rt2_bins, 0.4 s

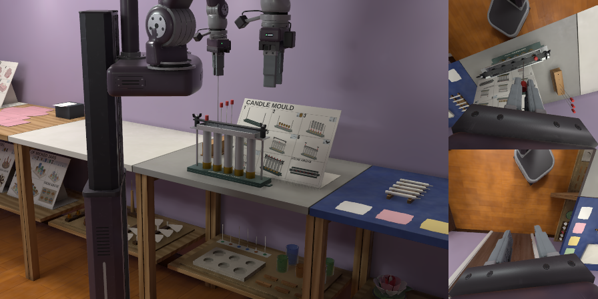R 299 -389 469, 0 0 -100, 42 91 0, 47. L 230 355 395, 2 1 -100, -35 94 0, 12. Base. Camera 66 -1661 649, 9 96 -26, 100 -9 1

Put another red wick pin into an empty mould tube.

0 129 129 128 128 128 128 128 129 129 56 128 129 128 254 128 128 128
